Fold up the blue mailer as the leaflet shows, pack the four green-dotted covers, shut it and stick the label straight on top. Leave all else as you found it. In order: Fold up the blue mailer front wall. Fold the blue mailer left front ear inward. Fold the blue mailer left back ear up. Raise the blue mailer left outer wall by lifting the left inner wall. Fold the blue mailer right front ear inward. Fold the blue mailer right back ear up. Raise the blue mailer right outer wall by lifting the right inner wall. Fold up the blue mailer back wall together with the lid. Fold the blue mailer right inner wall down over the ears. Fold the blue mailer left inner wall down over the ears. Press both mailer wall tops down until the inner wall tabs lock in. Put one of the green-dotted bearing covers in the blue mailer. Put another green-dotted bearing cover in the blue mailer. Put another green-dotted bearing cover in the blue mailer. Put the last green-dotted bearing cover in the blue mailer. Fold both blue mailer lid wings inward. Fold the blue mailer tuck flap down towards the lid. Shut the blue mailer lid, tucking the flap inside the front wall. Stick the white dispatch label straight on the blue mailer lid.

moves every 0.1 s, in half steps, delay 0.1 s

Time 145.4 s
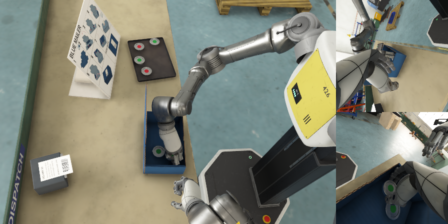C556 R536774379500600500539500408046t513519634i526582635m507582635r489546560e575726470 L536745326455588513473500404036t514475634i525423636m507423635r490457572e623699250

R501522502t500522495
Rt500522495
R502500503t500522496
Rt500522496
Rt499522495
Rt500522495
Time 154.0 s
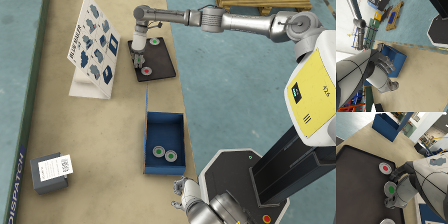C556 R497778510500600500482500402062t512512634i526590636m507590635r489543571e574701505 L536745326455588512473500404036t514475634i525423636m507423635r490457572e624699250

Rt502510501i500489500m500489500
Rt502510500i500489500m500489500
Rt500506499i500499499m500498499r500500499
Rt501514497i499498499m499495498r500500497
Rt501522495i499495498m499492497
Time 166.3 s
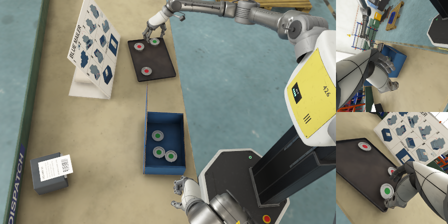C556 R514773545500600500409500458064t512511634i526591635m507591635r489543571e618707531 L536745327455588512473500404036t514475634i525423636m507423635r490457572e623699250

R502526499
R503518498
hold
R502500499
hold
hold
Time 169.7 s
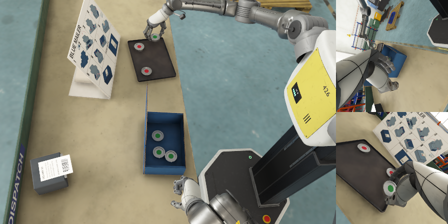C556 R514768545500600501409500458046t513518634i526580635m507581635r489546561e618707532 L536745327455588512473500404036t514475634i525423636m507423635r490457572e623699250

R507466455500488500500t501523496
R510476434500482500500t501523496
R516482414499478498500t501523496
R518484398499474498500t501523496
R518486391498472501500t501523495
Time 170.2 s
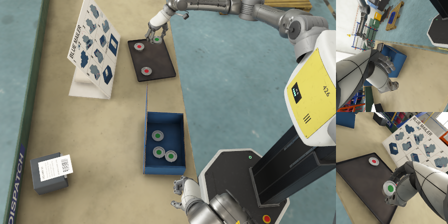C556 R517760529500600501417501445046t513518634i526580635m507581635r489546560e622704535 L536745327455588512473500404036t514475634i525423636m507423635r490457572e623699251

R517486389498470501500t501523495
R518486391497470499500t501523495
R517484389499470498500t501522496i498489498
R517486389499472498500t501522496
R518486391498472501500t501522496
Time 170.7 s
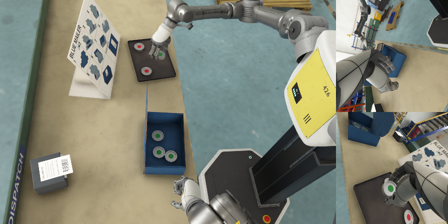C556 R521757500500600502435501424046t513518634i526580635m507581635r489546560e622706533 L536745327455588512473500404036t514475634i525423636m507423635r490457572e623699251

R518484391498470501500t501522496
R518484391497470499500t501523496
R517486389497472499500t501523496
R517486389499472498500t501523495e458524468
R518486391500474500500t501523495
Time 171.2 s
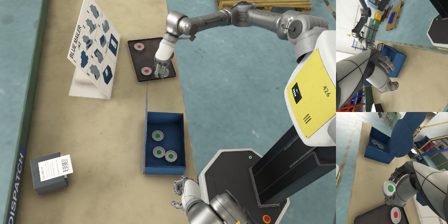C556 R525754471500600501457501410046t513518634i526580635m507581635r489546560e615709529 L536745326455588512474500404036t514475634i525423636m507423635r490457572e623699251

R518488391498474501500t501523495
R518490391497476499500t501522496
R518492391499480498500t501522496
R518494391500482500500t501522496
R518496391498482501500t501522495
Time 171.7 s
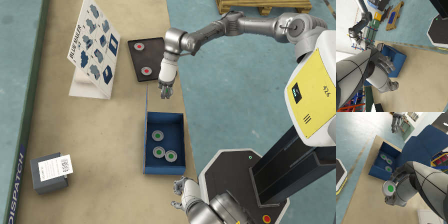C556 R529752441500600501477501403046t513518634i526580635m507581635r489546560e602715519 L536745326455588512474500404036t514475634i525423636m507423635r490457572e623699251

R518496391498484501500t501522495
R519498393498486501500t501522496e454528432
R519500393498486501500t501522496e456528428
R517500394497486499500t501522496e457522426
R516500406500488500500t501522496e460516431
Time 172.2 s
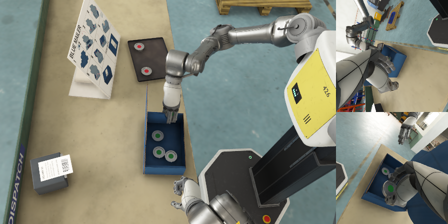C556 R534752412500600501492501400046t513518634i526580635m507581635r489546560e590722502 L536745326455588512474500404036t514475634i525423636m507423635r490457572e623699250

R515506424500490500500t501522496
R512516445498492501500t501522496
R507530467t501522496
R504550483498498501500t501522496
R504574495t501522496
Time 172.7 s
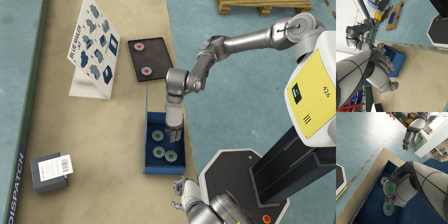C556 R536757395500600501499501400046t513518634i526580635m507581635r489546560e584726489 L536745326455588513473500404036t514475634i525423636m507423635r490457572e623699250

R503580501t501522496
R501576502t501522496
R501558502t501522496
R504540502t501522496
R504522502t500522496
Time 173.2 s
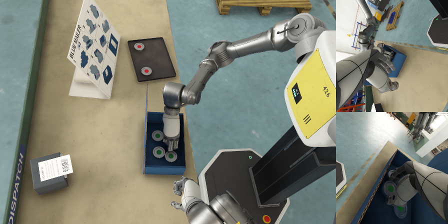C556 R536776395500600500499500400046t513518634i526580635m507581635r489546560e589732486 L536745326455588513474500404036t514475634i525423636m507423635r490457572e623699250

Rt500523496
Rt500523495
Rt500523495
Rt500523495
Rt500523495
Rt500512499i499495500m500495499
Rt500499500i500499500m500499500
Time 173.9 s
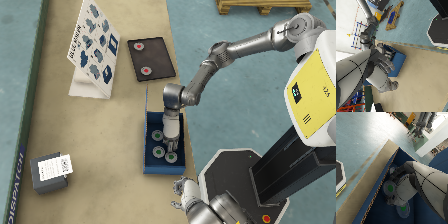C556 R536778395499600500499500400046t513518634i526580635m507581635r489546560e590733486 L536745326455588513473500404036t514475634i525423636m507423635r490457572e623699250

Ri500501500m500501500
hold
Rt500501500i500501500m500502500
Rt500500499i500501500
Rt499496500i500505500m500506500r500500501
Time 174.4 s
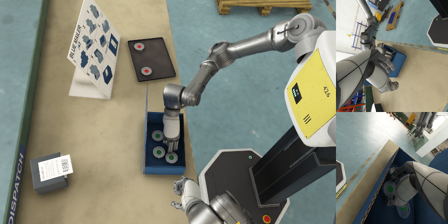C556 R536778395499600500499500400051t513515634i526582635m507582635r489546560e590733486 L536745326455588513473500404036t514475634i525423636m507423635r490457572e623699250

Rt499493500i500508500m500510500r500498505
Rt499495500i500507500m500510500r500497507
Rt500499500m500507500r500498507
Rm500502500r500499506
Rm500498500
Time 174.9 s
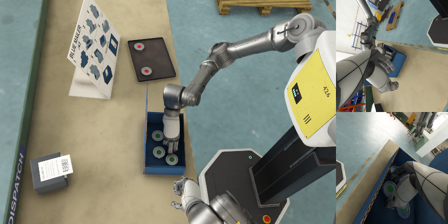C556 R536778395500600500499500400065t512510634i526590635m507594635r489543568e590733486 L536745326455588513473500404036t514475634i525423636m507423635r490457572e623699250

Rt500501500
Rr500500501
R501492502m500499500
R501478502
R501456502
R501434502e482484502
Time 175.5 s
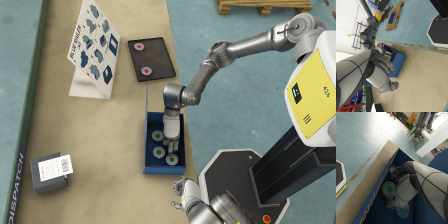C556 R536776395499600500499500400063t512511634i526590635m507591635r489543571e590732486 L536745326455588513473500404036t514475634i525423636m507423635r490457572e623699250

R501422502
R502420503
R500428507
R500442514500498500500
R495458529499498503500
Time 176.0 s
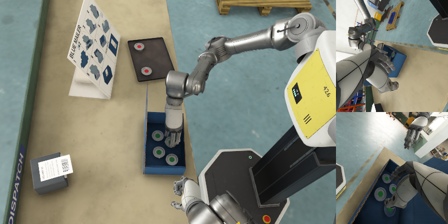C556 R536758395499600500499500400063t512511634i526590635m507591635r489543571e584727488 L536745326455588513473500404036t514475634i525423636m507423635r490457572e623699251

R494470547500496504500
R492478565501496509500
R487482582500494512500
R484484596500492512500e527476564
R483484599501492513500
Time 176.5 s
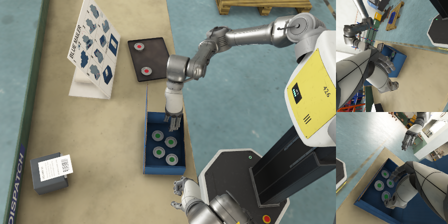C556 R533750409492600501503501400063t512511634i526590635m507591635r489543571e586720500 L536745326455588513473500404036t514475634i525423636m507423635r490457572e623699251

R484484596501494513500
R484484594501494513500
R486488578500494512500
R491492556500496507500
R496494531
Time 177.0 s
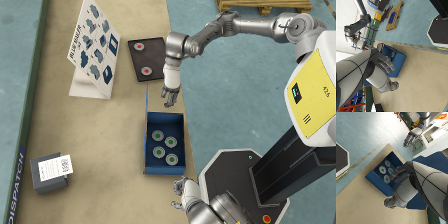C556 R528746434480598500509502400063t512511634i526590635m507591635r489543571e595712516 L537745326455588513473500404036t514475634i525423636m507423635r490457572e623699250

hold
hold
hold
L503498501500502500500e501528513
Le507564533
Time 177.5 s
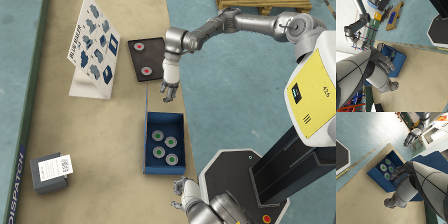C556 R527745438479598500510502400063t512511634i526590635m507591635r489543571e596711519 L536745326455588513473500404036t514475634i525423636m507423635r490457572e623699250

Le510588548
Le507594559
Le505594571
Le500588578
Le496582586
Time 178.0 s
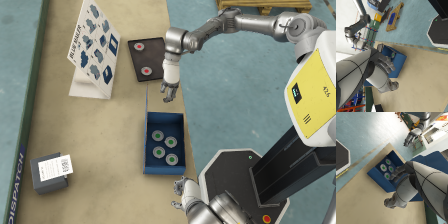C556 R527745438479598500510502400063t512511634i526590635m507591635r489543571e596711519 L537745326455588514472501404036t514475634i525423636m507423635r490457572e626720263

L501498502e490576595
Le484568601
Le479560604
Le474550607
L500498500e469540610
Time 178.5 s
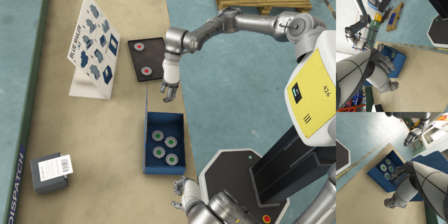C556 R527745438479598500510502400063t512511634i526590635m507591635r489543571e596711518 L537745326455588514473501404036t514475634i525423636m507423635r490457572e625740288

Le466528610
L501498502e473514579
Le487504535
hold
hold
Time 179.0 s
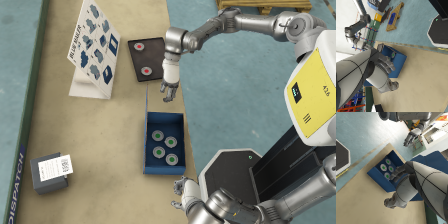C556 R527745438479598500510502400063t512511634i526590635m507591635r489543571e596711518 L536745327455588513473501404036t514475634i525423636m507423635r490457572e619746310

R504496500500496504500t501504500i500496500m500497500 L496492512e494494487
R507494503499490510500t501507500i500493500m500493500 L489486531500504500500e488488474
R510488508495484518500t502510500i500490500m500490500 L479480552501510502500e477480467
R514484510492480522500t502510500i500495500m500489500 L474476562502512503500e470474465
R515486512492476524500t500503500i500495500m500495500 L475482550504514507500e476476463
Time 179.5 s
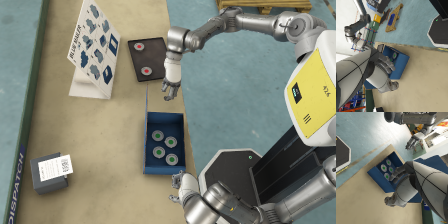C556 R528744438472596497516501401050t513518634i526583636m507584635r489543571e599710520 L534743333455588514469500405036t514475634i525423636m507423635r490457572e616744306

R511488510490474525500t500502500i500496500m500496500 L479490530508516512500e486480464
R504490507490474525500t500502500 L479498511511518517500e496484464
R496494505490476525500t500508499i499496499m500495499r500500499 L476502499514522522500e498488475
R488498503487476525500t500499500i500499500m500499500r501500500 L475506495515524526500
R479502501487476525500t500501500i500499500 L475506497515524526500
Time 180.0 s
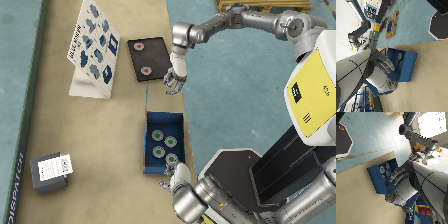C556 R528741440453586480538499408035t514525634i526577635m507576635r489543571e607710525 L526741341449581528455502411036t514475634i525423636m507423635r490457572e613739297

R477506501487476525500t500499501i500501501m500502501r500500501 L473506498515526524500
R474508500486474523500 L467506497515526524500
R471506500486474523500 L456506498514526522500
R467504500486474523500 L447502499512526518500
R457504499487474520500 L455500500509520511500
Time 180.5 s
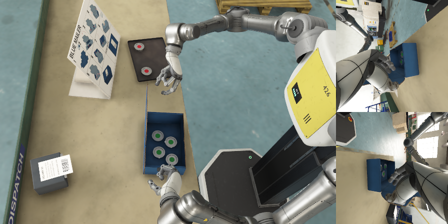C556 R521742440443570457559499419035t514525634i525577636m507577636r489543571e607713523 L517742342442564551434501425036t514475634i525423636m507423635r490457572e608736296

R448502498488474518500 L469500501506514506500
R457500497490480511500 L487500499502506503500
R470498498494488506500 L499498498
R487498499498494504500
hold
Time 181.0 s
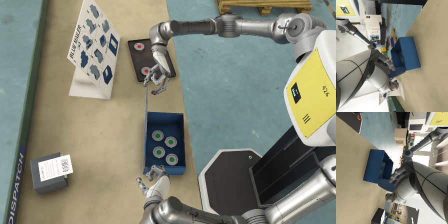C556 R509742439445558439574500433035t514525634i525577636m507577636r489543572e597716515 L509743342445558561426501433036t514475634i525423636m507423635r490457572e600731297

hold
hold
R502498499
hold
L503496498
hold
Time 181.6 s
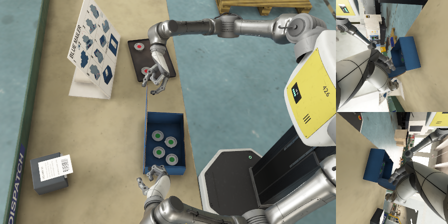C556 R509742439445557439575500433035t514525634i525577636m507577636r489543572e597716515 L509743342445558560426501432036t514475634i525423636m507423635r490457572e600731297

hold
L502498499
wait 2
R501498494500498500500t501505500i500494500m500496500 L500498504500502500500t501497500i500504500m500503500
R500498488t501506500i500493500m500494500 L499498510t501495500i500505500m500504500
R498498482500496500500t501506500i500493500m500494500 L498498516501504502500i500505500m500504500
R499498479t501505500i500493500m500494500 L498498518t501496500i500505500m500504500
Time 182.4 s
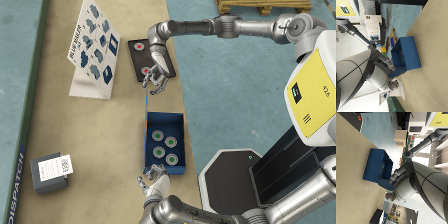C556 R509742438446557438575500434027t515529634i525572636m507573636r489543572e596716514 L509742343446558561426501433031t515473634i525426636m507426635r490457572e599730297

R498498482500496500500t501504500i500493500m500494500 L499498517500504500500t501496500i500505500m500504500
R500496486t501504500i500492499m500494499 L503498512i500506500m500504500
R509496492500504500500t501505500i500492499m500494499 L509498506500498500500t501497500i500506500m500504500
R520498494501510502500t501505500i500493500m500495500 L518498505500490500500t501497500i500506500m500504500
R529498493501516502500t500500499i500495500m500501500 L528498506500484500500t501496500i500506499m500504500
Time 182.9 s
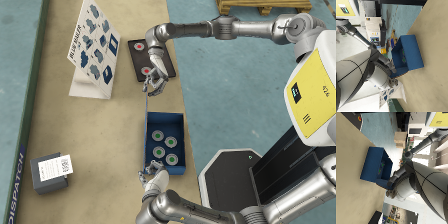C556 R508742434447557438576500435011t516535635i526560635m507564635r489543572e594717512 L509742347447558562424501434018t516467634i525435636m507432635r490457572e599731299

R533498488500522500500t501509497i499498498m500497498r500500499 L534498509500478500500t500501500i500506500m500504500
R534498483500528500500t503523491i498492495m499491495r500500497 L536498515500472500500i500505500m500502500e556544521
R534498478500534500500t504535485i497488493m499484492 L535498520501466502500i500505500m500499500e561548532
R531496475498536501500t504534484i497487494m499481491r500500497 L530498524501464502500t502484496i499505497m500505497r500500498
R528496473498536501500t503531485m498482490r500500497 L527498528500464500500t503470490i497510495m499512495r500500497
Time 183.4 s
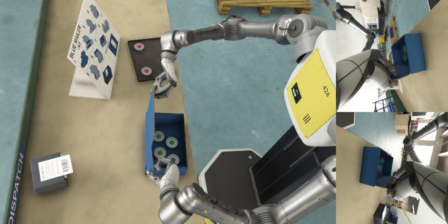C556 R515743431434558452560501420001t517541633i525554633m507563635r489543569e607721517 L516742350434558548441500419014t515470635i525443636m507436635r490457572e613741303

R521498470499536503500t503531485i496485493m497486493r500500497 L521498529500464500500t505461483i496513492m499516492r500500497
R518498469501536502500t503532485r500500497 L517500530501464502500t503468485i497513493r500500497e547528536
R515498469500538500500t503532485i497484492m501489494r500501497 L515500531501464502500t503468485i498514493r500500497e543522527
R512500466498538501500t503531485i499482491r500501497 L512500530500464500500t503468485i499513494m499510495r500500497e538518523
R508500469499538503500t502530485m499490495r500501497 L508500531502464499500t503468485i497511495r500500497e532516527
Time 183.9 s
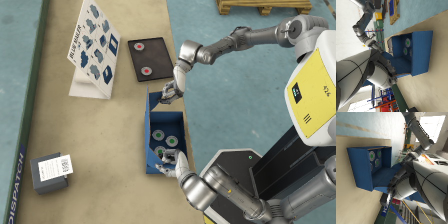C556 R520742425422558476530501405000t517543633i521556634m507557633r489544564e618732510 L521742356422558523472499404000t517461633i525448633m506444632r490455568e626750311

R504500469501536502500t502530485r500501498 L505500533503464501500t503467484m500508496r500500497e526514533
R503500467501536502500t502530485 L503500534501466502500t503466484i495509495r500500497e520512539
R501500468501534502500t502530485r500502499 L501500535501470502500t503466484r500499497e514510541
R500500474500524500500t502530485i496481490m498491495 L500500529503476501500t503466484i495511494m499505497e507506533
R500500481502516499500t501530485i496480490 L500500522503484501500t503467484r500499498e502502522
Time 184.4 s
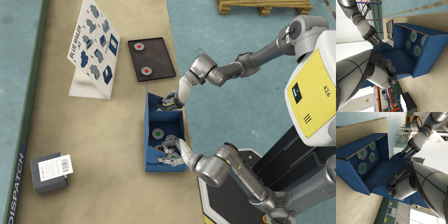C556 R521742418418557502498500400000t517543633i524556635m508556633r489546561e625749484 L521742362418558497504499400000t517461633i525448633m507445632r489453564e633753320

R501502487t501530485m499492495 L499502513t503468484i498514493r500500498
Rt501530485i494481490 Lt503468484i501515492
Rt501530485 L499500503500500500500t502469484r500501498
R502502496t501530485i494480489 Lt502469485
Rt501530485m499493496 Lt501469485
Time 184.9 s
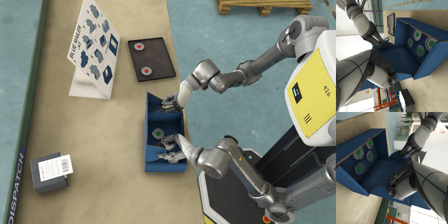C556 R521742416418557508490500401000t517543633i526556635m507556633r489547561e626752477 L521742365419557491511500401000t517459633i522447633m505445632r489453561e634754323

Rt501530485 Lt501470485
Rt501530485i495479489 L500502504t501470485e493498490
Rt501530485 L500502507t501470485e491496482
Rt501529485 L501502509t500470485e491496482
Rt501529485i496478488 L499502510t500469485e490496485
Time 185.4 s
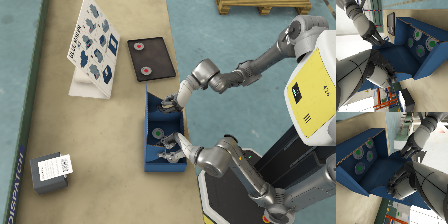C556 R521742416418557508490500401000t517543633i524556635m507556633r489547561e626752477 L521742366419557490512500401000t517459633i522447633m505445632r489453560e633753322

Rt500529486 Lt500469485e492496488
Rt500529486 Lt500469485
Rt500529486m499494496 L502502503t500469485m501505498
Rt500529486m499494497 Lt499469485
R502502499501500502500t500529486 Lt499469485m500504498
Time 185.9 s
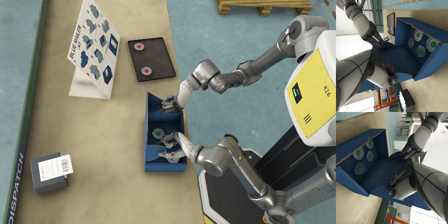C556 R521742416418557508490500401000t517543633i524556635m507556633r489547561e626752477 L521742367419557490512500401000t517460633i522447633m506445632r489453560e633753320

R506504498502500506500t500529486 L502502506501502502500t499469485e499500491
R511508498500498512500t499528487 L505506508502502506500t499469485e506500484
R518518498500498519500t499528486 L514512507500502514500t499469485e530504476
R525526498500498529500t499529486 L523520506499502524500t498469485e557508482
R529532498501498535500t499529487 L528526506498502534500t498469485
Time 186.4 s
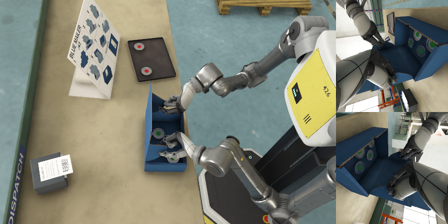C556 R523743416412547508489498401000t517543633i524556635m507556633r489547561e633753476 L523743367414550490512500401000t517460633i522447633m506446632r489453560e636753317

R528536499502498537500t499528487i495477488 L529530505499502539500t498469485
R523538499499498536500t499528486i495477487 L527534504499502539500t498469485
R521540499499500536500t499529486m499495497 L524536504499502539500t498469485
R518542498501500535500t499529486i494478488 L521538503498502537500t497469485
R515542497502500532500t499529486 L518538502498502534500t497469485
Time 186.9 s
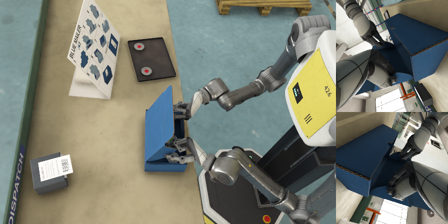C556 R529750416402516508491493401000t517542633i525556635m506556633r489547561e656754473 L529749368402517490511503401000t517460633i522446633m506446632r489453560e657756317

R509534499502498525500t498529486 L514532503498502527500t497469485
R504524500501498516500t498529486 L509524503499502517500t497469485m500503498
R502516499503500508500t498529486i494478487 L505514504498502508500t497469485
Rt498529486i494477487m500496498 Lt497469485
Rt498529486 L501506502t496469485
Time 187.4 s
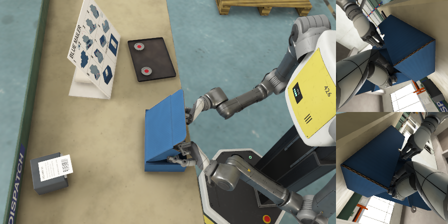C556 R531754416400498508492491401000t517542633i525556635m506555633r489547561e663754470 L532753368401498490510504401000t517460633i522446633m506446632r489453560e665755318

Rt498528486 Lt496469485
Rt498522491i496482491m500497499 Lt496469485
Rt499508497i499494497m500499499 Lt496469485m500503499
Rt500499500i500501500m500501500 Lt496469485
Lt495469485
Ri500501500m500501500 Lt495469485
R500502500t500501500m500501500 Lt495470484
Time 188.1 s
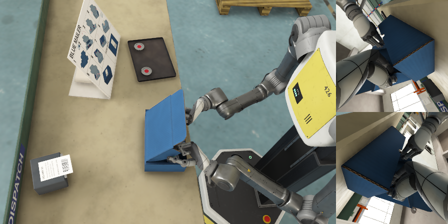C556 R531755416400499508492492401001t517539633i525558635m507557633r489547561e663754470 L532753368401498490510504401000t517460633i522446634m507445632r489453560e665755318

Rt500499500i500503500m500503500 Lt495470484
Rt499494500i500508500m500508501r500499503 Lt495470485
Rt499493500i500508500m500508501r500499506 Lt494470485
Rt499494500m500507501r500499506 Lt494470485
Rt499496500i501503501r500499506 Lt494470485
Rm500502501r500498505 Lt494470485
